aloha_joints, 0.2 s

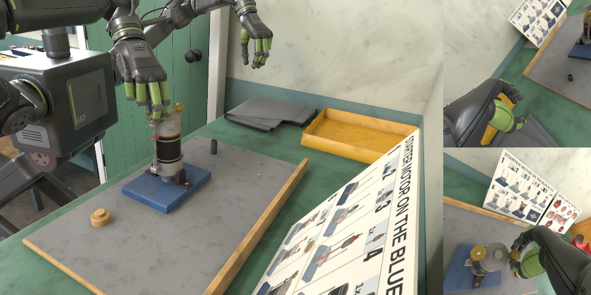R joints 147 41 -111 113 98 -102 101, 411 -212 205, 1 0 -100, 76 -65 1, 17, tips 15 32 124, 24 63 125, 6 64 125, -10 43 56, -22 42 51. L joints -41 138 62 77 129 -69 -10, 529 211 239, 0 0 -100, -76 65 0, 33, tips 15 -23 125, 24 -70 125, 6 -71 125, -10 -40 66, -22 -39 59. Torso joints 256. Base. Camera 678 -728 427, -21 87 -46, 96 26 5
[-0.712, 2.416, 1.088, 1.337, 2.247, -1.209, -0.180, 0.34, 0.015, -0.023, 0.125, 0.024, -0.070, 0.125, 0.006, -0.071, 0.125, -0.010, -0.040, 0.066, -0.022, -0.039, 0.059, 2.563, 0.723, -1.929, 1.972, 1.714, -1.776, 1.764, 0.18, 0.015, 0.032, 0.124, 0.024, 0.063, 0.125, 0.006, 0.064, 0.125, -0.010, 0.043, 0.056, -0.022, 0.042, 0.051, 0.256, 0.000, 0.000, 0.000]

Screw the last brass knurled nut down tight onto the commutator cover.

[-0.712, 2.416, 1.088, 1.337, 2.247, -1.209, -0.180, 0.34, 0.015, -0.023, 0.125, 0.024, -0.070, 0.125, 0.006, -0.071, 0.126, -0.010, -0.041, 0.065, -0.021, -0.039, 0.059, 2.553, 0.756, -1.911, 1.984, 1.697, -1.746, 1.667, 0.17, 0.015, 0.031, 0.124, 0.024, 0.064, 0.125, 0.006, 0.065, 0.125, -0.010, 0.042, 0.056, -0.022, 0.041, 0.052, 0.256, 0.000, 0.000, 0.000]
